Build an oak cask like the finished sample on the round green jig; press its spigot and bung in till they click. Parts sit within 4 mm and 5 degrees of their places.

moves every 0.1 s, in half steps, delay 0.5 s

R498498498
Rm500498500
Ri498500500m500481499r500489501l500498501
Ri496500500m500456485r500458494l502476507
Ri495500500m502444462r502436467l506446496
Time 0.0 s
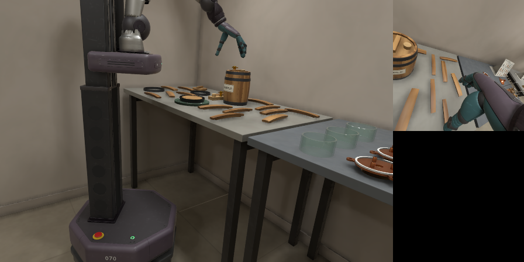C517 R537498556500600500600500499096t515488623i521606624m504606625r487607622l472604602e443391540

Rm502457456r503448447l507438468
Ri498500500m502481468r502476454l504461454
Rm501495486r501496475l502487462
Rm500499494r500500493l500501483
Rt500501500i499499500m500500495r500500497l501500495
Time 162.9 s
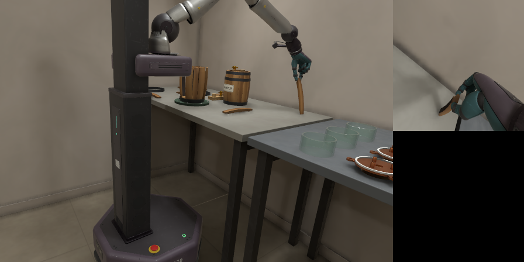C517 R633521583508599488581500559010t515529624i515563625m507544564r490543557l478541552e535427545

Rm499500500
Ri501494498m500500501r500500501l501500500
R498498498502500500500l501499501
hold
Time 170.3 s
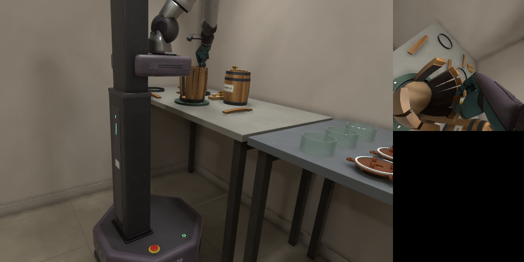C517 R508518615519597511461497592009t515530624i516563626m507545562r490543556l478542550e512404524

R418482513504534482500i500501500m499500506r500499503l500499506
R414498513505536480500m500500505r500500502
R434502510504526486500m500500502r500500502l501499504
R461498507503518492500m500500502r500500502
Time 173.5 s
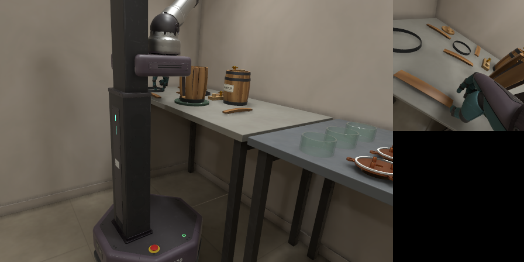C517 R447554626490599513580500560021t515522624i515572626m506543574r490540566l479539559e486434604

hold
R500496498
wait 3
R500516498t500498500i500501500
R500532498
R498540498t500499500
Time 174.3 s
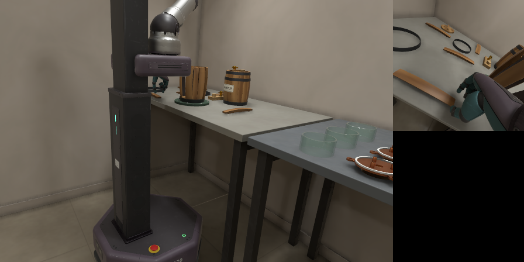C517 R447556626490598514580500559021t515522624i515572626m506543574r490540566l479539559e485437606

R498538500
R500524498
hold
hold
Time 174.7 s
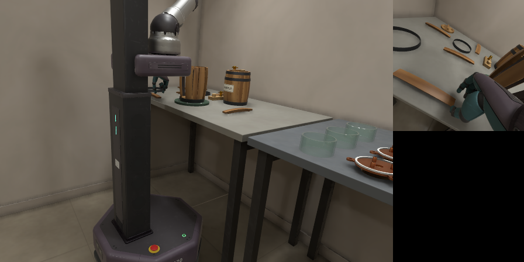C517 R447558626490598514580500559022t515521624i515573626m506543574r490540566l479539559e485437606

hold
R500500498t500505500i500494500
hold
R498500498t500505500i500493500
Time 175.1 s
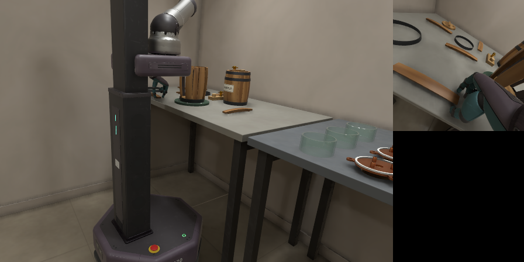C517 R447564626490598514580500559023t515521624i515573626m506543574r490540566l479539559e484443610

R498500498t500504500i500493500
Rt500504500i500493500
Rt500504500i500493500
Rt500501500i500496499
R500494498t501506498i501493497m500500499r500500499l500501499
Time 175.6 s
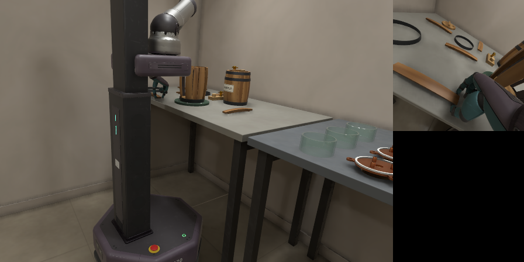C517 R447564626490598514580500559018t515524624i515569626m506543574r490540566l479539559e484444610

R500472498t501511497i502488496m500500497r500500497l500500498
R498444500t501514496i502487496l501500497
R498418502m500500497r500500497l501500497
R496404503498500500500m500500497r500500497e517420448
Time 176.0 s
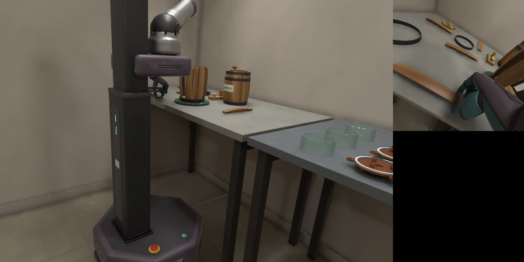C517 R447564626490598514580500559011t515527625i515563626m506543574r490540566l479539559e484444610

R493396507m500500497l500500497e518416440
R491394509m500500497r500500497l500500498e515420435
R486396514498500498500e509424435
R483398520m500500497r500501497l500501498e504434438
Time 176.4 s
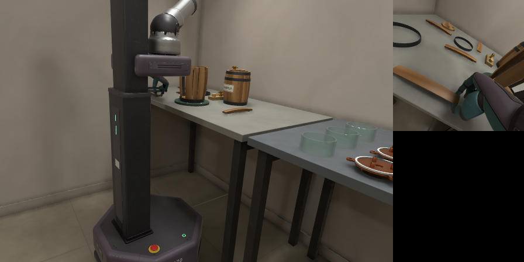C517 R447560627490598514580500559010t515528624i515561625m506544572r490540564l479539558e484440608

R474404529e499448447
R471410535498500498500e497460459
R474414531m500500497r499501498l500501499
R483416522
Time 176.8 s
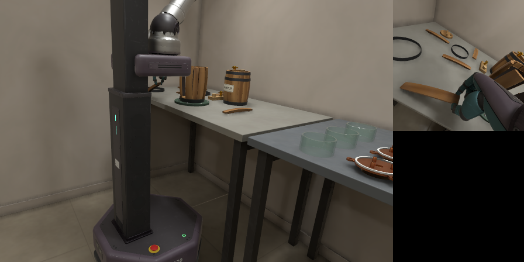C517 R446542628490599513581500559009t515528624i515561625m506544568r491540560l479539554e487425598

R491424511
R496434501m500501499r500502499l500501499
R500458498
R500480498
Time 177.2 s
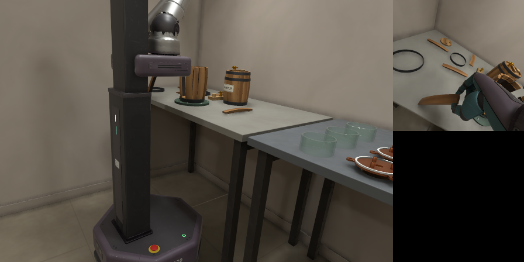C517 R442525633491599512581500559009t515528624i515561625m506544566r491541558l479540552e487414588

hold
hold
hold
hold
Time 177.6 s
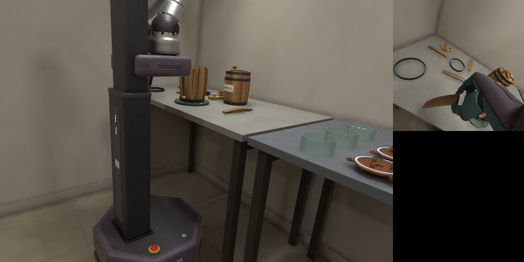C517 R440511636492599511581500559009t515529624i515561625m507544563r490542556l478541551e487408580

hold
hold
hold
hold
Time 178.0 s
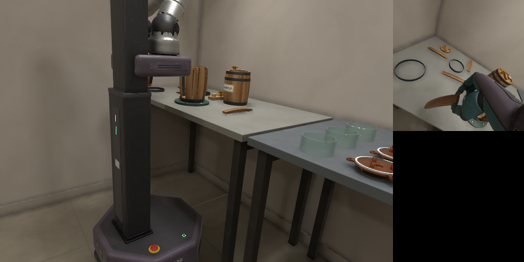C517 R440508636492599511581500559010t515529624i515561625m507545563r490543556l478542551e488407578

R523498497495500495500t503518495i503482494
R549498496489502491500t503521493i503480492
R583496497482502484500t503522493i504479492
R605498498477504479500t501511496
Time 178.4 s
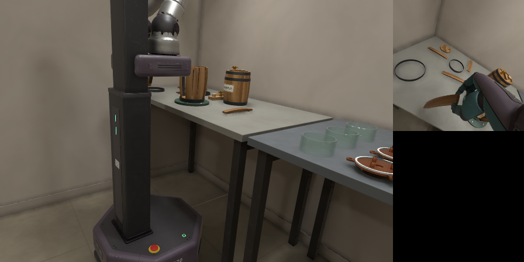C517 R440509636492599512581500559010t515529624i515561625m507545563r490543556l478542551e488407578

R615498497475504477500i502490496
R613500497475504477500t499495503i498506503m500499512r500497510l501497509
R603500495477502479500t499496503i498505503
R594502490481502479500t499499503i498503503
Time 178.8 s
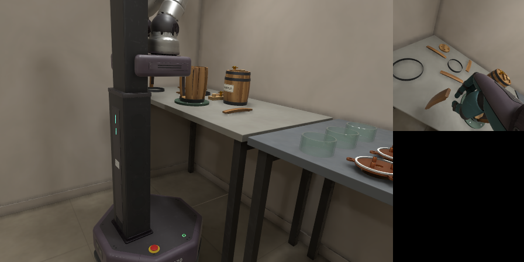C517 R443509636494599509581499559000t516539621i517550622m507545563r490543556l478542551e489407577

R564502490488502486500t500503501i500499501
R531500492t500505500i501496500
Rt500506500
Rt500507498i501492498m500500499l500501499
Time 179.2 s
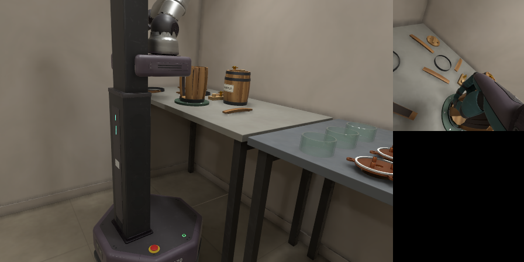C517 R463508635507600494582498557000t516539622i518551623m507544565r490542557l478541552e494407573

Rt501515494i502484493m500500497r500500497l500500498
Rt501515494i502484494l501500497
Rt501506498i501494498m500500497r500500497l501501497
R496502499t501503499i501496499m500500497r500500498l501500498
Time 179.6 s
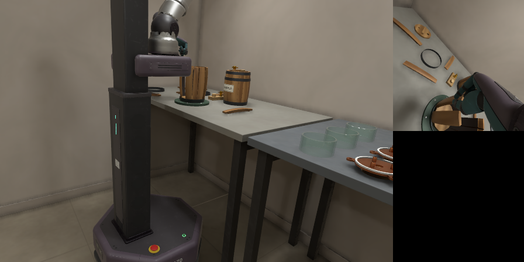C517 R476509634516597484582496557000t515539624i517553626m507544575r490540566l479539560e496407572

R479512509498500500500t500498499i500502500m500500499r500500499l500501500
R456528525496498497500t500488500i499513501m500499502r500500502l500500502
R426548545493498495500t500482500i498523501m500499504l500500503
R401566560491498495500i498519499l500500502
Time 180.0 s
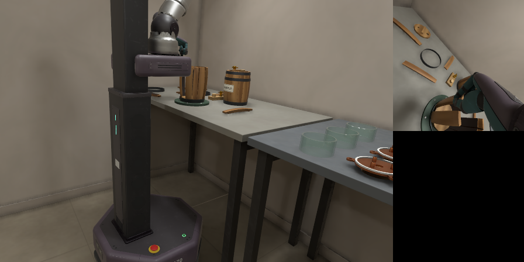C517 R476509634516597484582495557000t515541624i517551625m507544572r490540564l479539558e496407572

R384576567491498493500i499511499r500500502l500500502
R378580571491496493500
R378580571491496493500
R378580571489496492500
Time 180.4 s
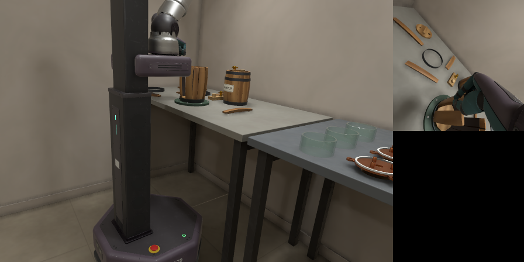C517 R473511636517597483582496557000t514538624i517553626m507544571r490540562l479540557e495409577

R378582571489498492500
R380582571491496493500
R386586568493496493500
R399586559493496495500
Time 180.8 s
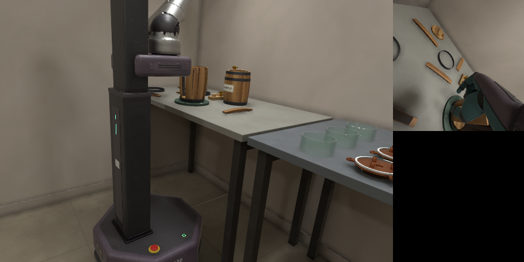C517 R454524648521595477581496558020t515522624i515572626m507543574r490540565l479539559e483426599

R430580541
R463568521498498498500
R487542508
hold
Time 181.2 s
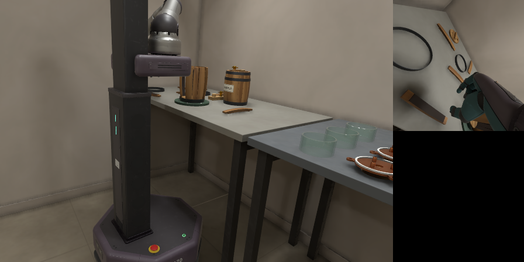C517 R432539661526592470580497560021t515522624i515572626m507543574r490540566l479539560e462447613

hold
hold
hold
hold
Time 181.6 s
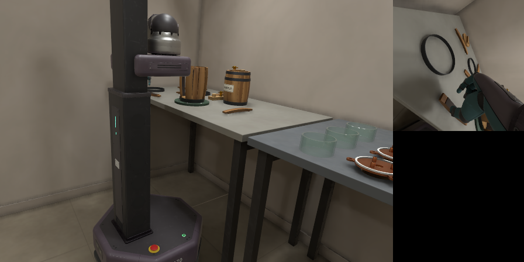C517 R418553670529590467579497561021t515522624i515572626m507543574r490540566l479539560e444467616

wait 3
R500514498t500499500i500502500
R500530498
R500542498
R500540498502500498500
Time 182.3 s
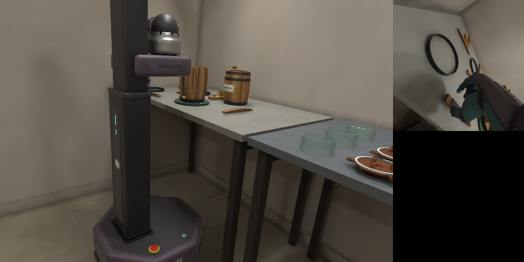C517 R418556670529590467579497562021t515522624i515572626m507543574r490540566l479539560e442469616

R500526498
Ri500499500
hold
hold
Rt500505500i500493500
